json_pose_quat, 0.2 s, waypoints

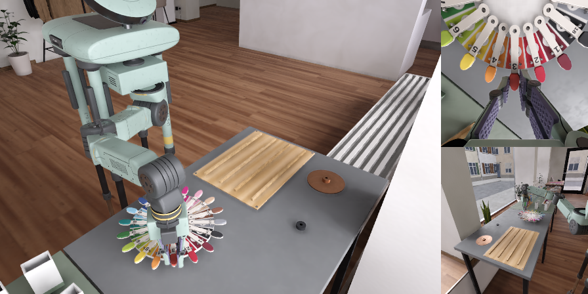R 786 -302 71, 0 0 -100, 54 84 0, 17. Base. Camera 1204 -535 690, -61 57 -55, 68 73 -1
{"arm": {"position": [0.786, -0.302, 0.071], "rotation": [0.000, -0.284, -0.959, -0.001], "gripper": 0.017}, "base": [0.000, 0.000, 0.000]}

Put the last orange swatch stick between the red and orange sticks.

{"arm": {"position": [0.786, -0.300, 0.066], "gripper": 0.013}}
